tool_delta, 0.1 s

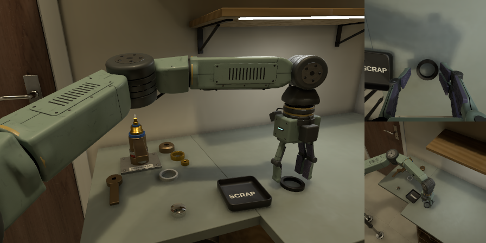R 256 302 487, 0 100 0, 96 0 27, 66. Camera 339, -1 31 95, 100 4 0

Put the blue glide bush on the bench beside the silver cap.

R528459480500500500502
